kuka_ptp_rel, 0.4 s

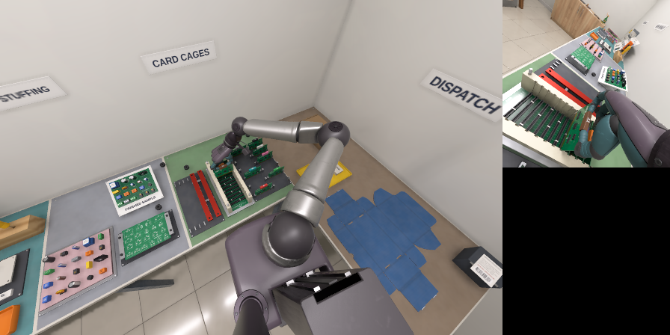R joints 50 82 79 99 -50 57 -65, 483 102 134, 1 1 -100, -16 99 1, 22, tips 17 21 106, 17 72 107, 6 45 63, -10 42 56, -22 42 51. Torso joints 807. Base. Camera 9 129 824, 52 -19 -84, -34 -94 0

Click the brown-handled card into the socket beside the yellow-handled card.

PTP_REL {A1 -0.24, A2 0.84, A3 -0.89, A4 -0.20, A5 -0.70, A6 -0.69, A7 -0.36}
GRIP(7.0)
